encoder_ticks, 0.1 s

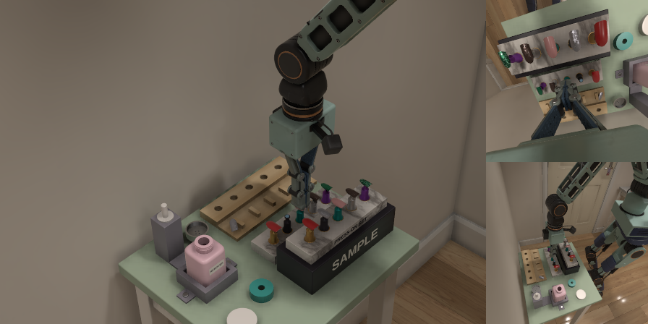R joints -29 46 -5 96 6 38 4, 503 226 74, 1 1 -100, -28 96 0, 0. Torso joints 402. Base. Camera -366 782 990, 69 -36 -63, -49 -87 -4
1714,2566,1987,3142,2121,2483,2096,0,402,0,0,2048

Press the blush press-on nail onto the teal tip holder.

1715,2590,1989,3136,2122,2476,2095,0,400,0,0,2048
